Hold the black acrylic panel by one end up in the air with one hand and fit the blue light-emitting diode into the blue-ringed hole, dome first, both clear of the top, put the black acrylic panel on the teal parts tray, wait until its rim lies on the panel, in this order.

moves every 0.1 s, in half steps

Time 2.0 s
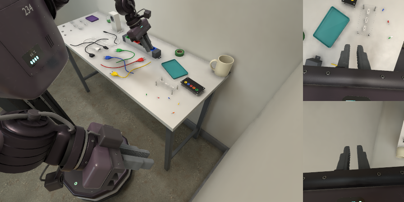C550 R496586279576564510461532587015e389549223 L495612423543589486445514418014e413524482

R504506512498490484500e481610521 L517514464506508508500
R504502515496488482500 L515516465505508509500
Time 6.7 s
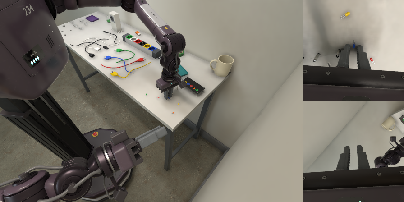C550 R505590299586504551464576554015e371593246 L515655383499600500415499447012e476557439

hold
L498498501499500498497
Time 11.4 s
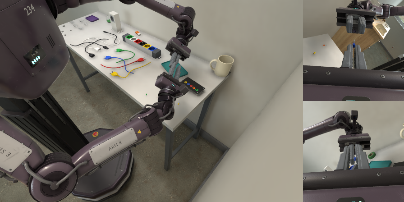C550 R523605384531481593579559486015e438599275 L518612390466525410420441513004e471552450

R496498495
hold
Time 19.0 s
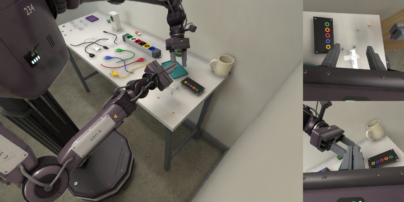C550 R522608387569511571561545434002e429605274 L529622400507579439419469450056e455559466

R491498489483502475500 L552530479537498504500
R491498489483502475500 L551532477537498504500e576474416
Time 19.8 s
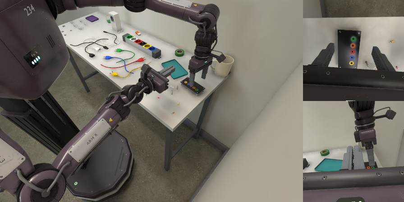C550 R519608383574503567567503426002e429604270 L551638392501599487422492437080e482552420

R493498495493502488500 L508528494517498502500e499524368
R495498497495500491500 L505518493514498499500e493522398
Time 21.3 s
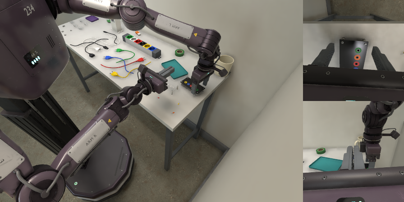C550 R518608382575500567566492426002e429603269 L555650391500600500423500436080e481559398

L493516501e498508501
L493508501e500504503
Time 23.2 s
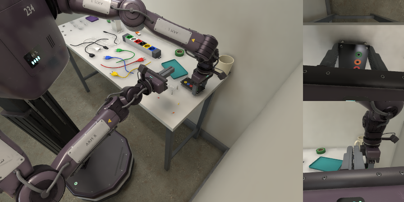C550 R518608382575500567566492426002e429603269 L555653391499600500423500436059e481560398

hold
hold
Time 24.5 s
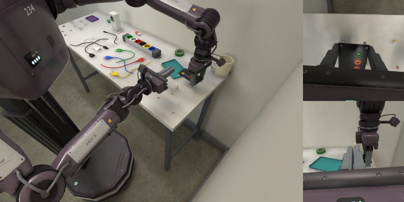C550 R518608382575500567567492426002e429603269 L549636392502600498424500435059e482543423

L441440509495498497500
L448458508496498498500e478472559
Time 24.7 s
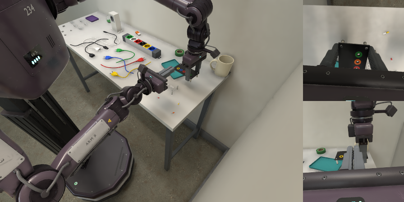C550 R518608382575500567566492426002e429603269 L544630393504600496425501434059e479539434

L461474505e485482535
L476486501498500501500
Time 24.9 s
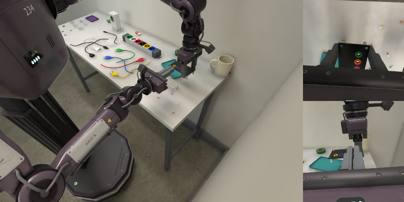C550 R518608382575500567566492426002e429603269 L539627394505600495425501434059e477537440

L488494497
L494498499
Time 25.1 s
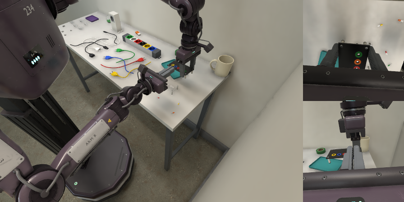C550 R518608382575500567566492426002e429603269 L537625394505600494425500434059e476536441

hold
hold
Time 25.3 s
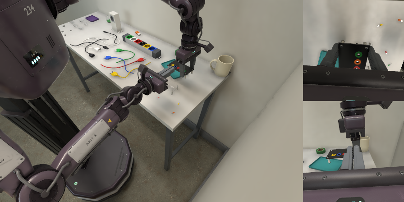C550 R519608382575500567566492426002e429603270 L537625394505600494425500434059e476536441

R498500514
R501504533
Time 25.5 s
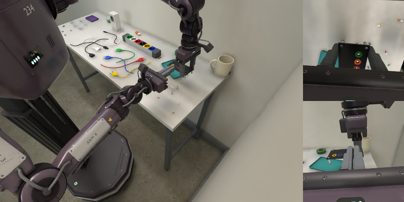C550 R519608384575500567567492426002e429604271 L537625394505600495425500434059e476536441

R508512555
R516518574500500497500
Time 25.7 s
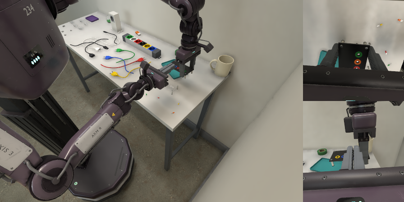C550 R520610391574500567567492426002e431605276 L537625394505600495425500434059e476536441

R521522578
R520524571
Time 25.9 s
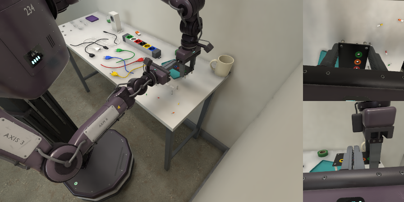C550 R522612398575499567566492426002e434605286 L537626395505600494425500434059e476536441

R515524547
R509520524
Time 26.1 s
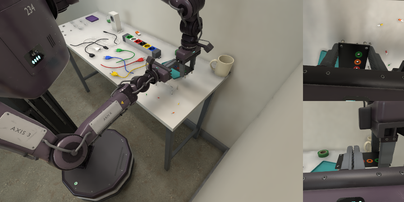C550 R525615404575499567566492426002e435605292 L537626395504600494425500434059e476536441

R503512508
R498504501
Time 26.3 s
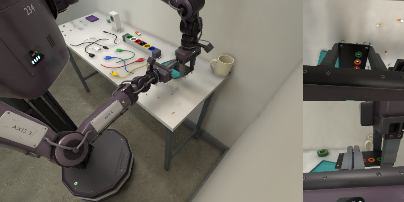C550 R525617406575499567566492426002e435605294 L537625394505600494425500434059e476536441

hold
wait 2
R498500497
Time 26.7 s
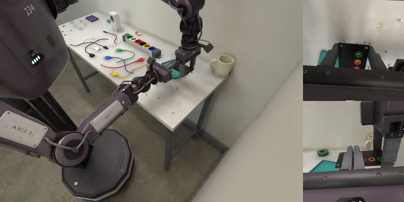C550 R525617406575500567566492426002e435605294 L537625394505600494425500434059e476536441

hold
R499500496
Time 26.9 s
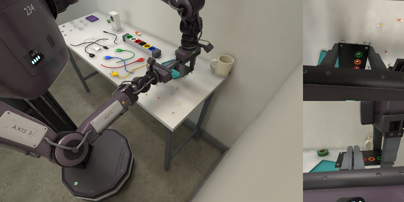C550 R525617406575499567566492426002e435606294 L537625395505600494425500434059e476536441

R499502496
R499504498
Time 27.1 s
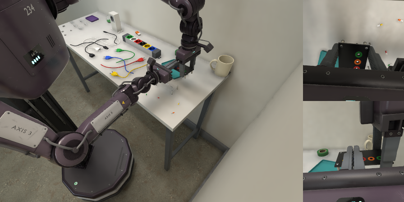C550 R525618405575499567566492426002e435606294 L537625395505600494425500434059e476536441

R499506498
R498508497
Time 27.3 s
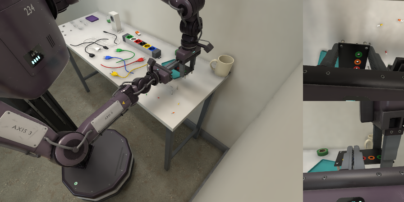C550 R526618405575499567566492426002e435606295 L537625394505600494425500434059e476536441

R498506497
R498504497
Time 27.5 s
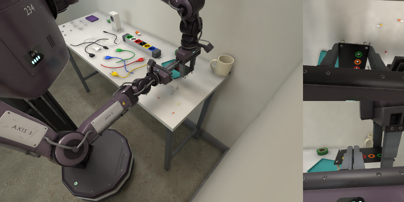C550 R526619405574499567566492426002e435606295 L537626394505600494425500433059e476536441

R498502497
R498502497
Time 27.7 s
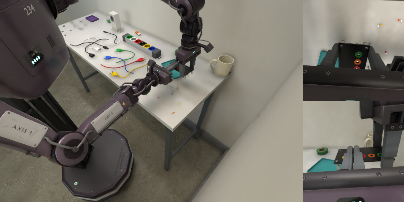C550 R526620405574499567566492426002e435606295 L537626394505600494425500433059e476536441

hold
hold
hold
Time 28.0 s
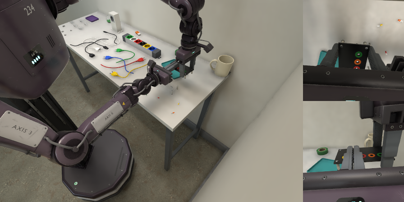C550 R526620405574499567566492426002e435606295 L537626394505600494425500433059e476537441

R498500497500502500512
hold
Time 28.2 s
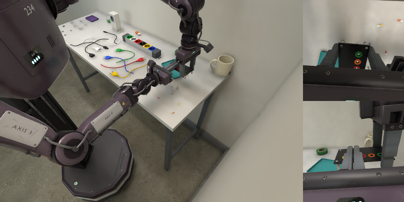C550 R526620405575499566566492425002e435606295 L537626394505600494425500433059e476537441

hold
hold
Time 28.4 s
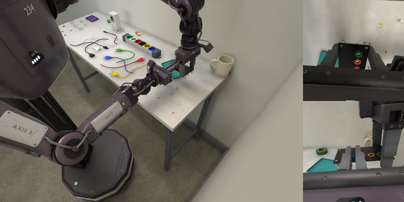C550 R526620405575499566566492425014e435606295 L537626395505600494425500433059e476537441

hold
R497496500
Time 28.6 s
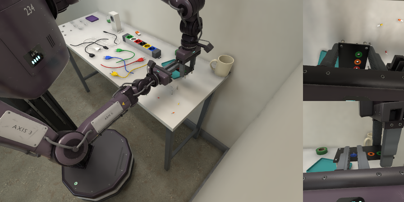C550 R526620405575499566566492425014e435606295 L537625395505600495425500434059e476536441

hold
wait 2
R493494495
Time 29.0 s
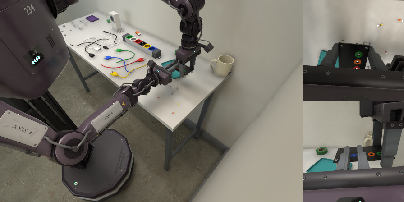C550 R526620405575499566566492425014e435606295 L537625395505600494425500434059e476536441

R488488492
R479482483
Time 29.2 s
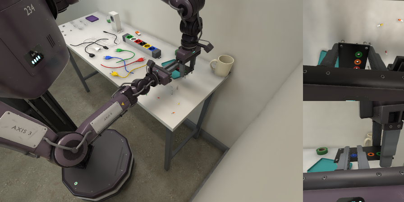C550 R525619405575499566566492425014e434606294 L537625395505600494425500434059e476536441

R469476474500500500526 L496498501
R455474462 L495498509500502500500
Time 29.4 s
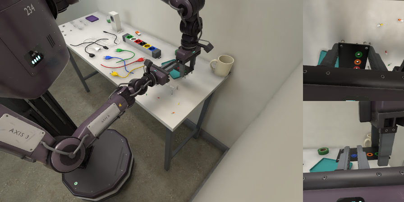C550 R521617402575500566566492425014e433607290 L537626395504600494425500434059e476536441

R445476454 L495500522501504502500
R445482454 L494506543503508500500
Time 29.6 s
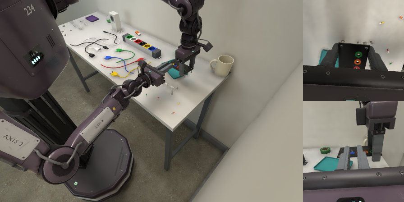C550 R515614397575500566566492425014e430607283 L537626397504600495424499435059e476536442

R455488459 L493512565503514500500
R469494474 L488520581504518502500
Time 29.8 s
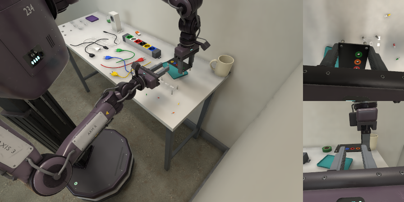C550 R510613392575500566566492425040e427607278 L536627404504600496421500439059e474537446

R480498485 L485528591505518503500
L483540588505518503500
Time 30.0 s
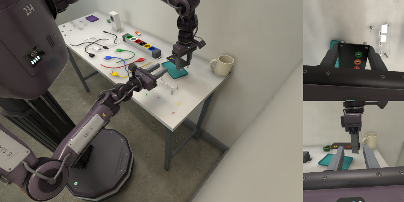C550 R508613391575500566566492425040e426607276 L535631414502600497417500445059e471538450

L484550576504520502500e490510516
L488552558504518502500e496514508
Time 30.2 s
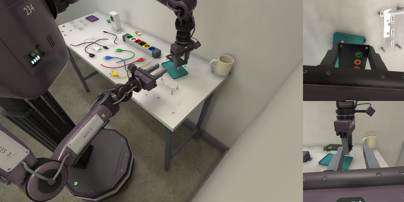C550 R508613391575500566566492425040e426607275 L533637423501600498413500451059e470539452

R498498497 L491546540504514502500e503522498
L491536525504508502500e506518495
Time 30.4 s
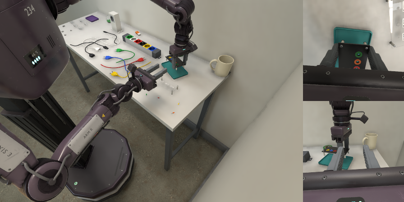C550 R508613391575500566566492425040e426607275 L533642428499600500410499456059e470541453

L496522511502504499500e505508493
L496510501502502499500e506506495
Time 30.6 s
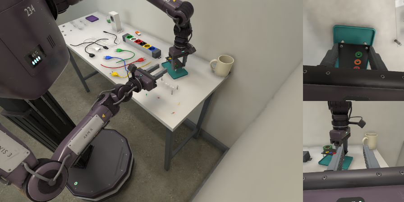C550 R508613391575500566566492425040e426607275 L532645430499600500409499458059e470542453

L497500500
hold
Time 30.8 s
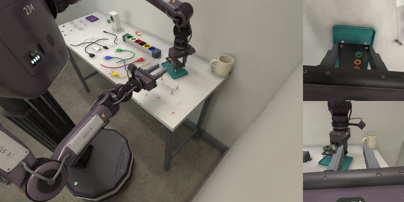C550 R508613391575500566566492425040e426607275 L532646430500600501409500458059e470542452

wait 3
L498496497
hold
hold
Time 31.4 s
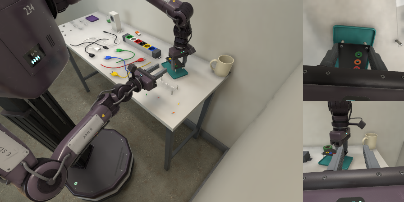C550 R508613391575500566566492425040e426607275 L532645430500600501409500458059e470542452

hold
L499502498
L498508497
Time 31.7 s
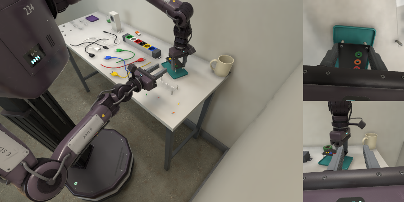C550 R508613391575500566566492425040e426607275 L532646430500600501409500458059e470542452

L498518497
L498524497
